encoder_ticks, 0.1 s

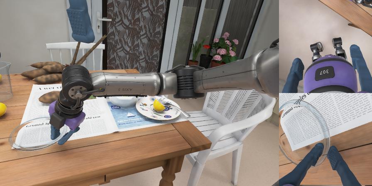R joints 51 39 -59 95 -134 79 -47, 575 -229 39, 38 3 -93, -92 -6 -38, 11. L joints 113 1 -78 86 113 -103 90, 372 -62 376, 0 0 -100, 0 -100 0, 100. Torso joints 176. Camera 212 70 414, 33 -83 -44, -91 -41 9
2623,2491,1376,3131,519,2951,1515,11,3332,2064,1161,3029,3329,875,3071,100,176

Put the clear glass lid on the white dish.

2647,2499,1387,3154,539,2984,1518,0,3332,2064,1161,3030,3329,875,3072,100,177
